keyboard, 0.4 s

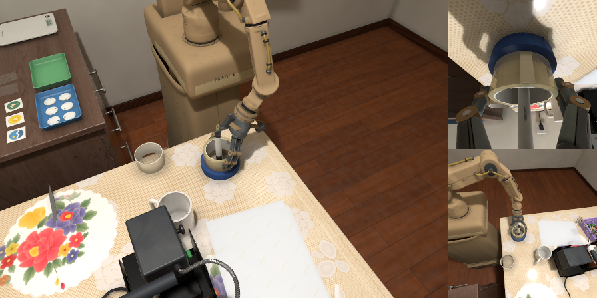R -25 677 551, -50 84 -21, 40 0 -92, 91, tips 0 -52 123, 10 53 124, -10 52 124. Camera 738, -2 77 63, 100 2 0

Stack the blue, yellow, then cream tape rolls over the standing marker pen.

> r16 z15 thumb 0 -9 -1 index 0 10 -1 middle 0 9 -1
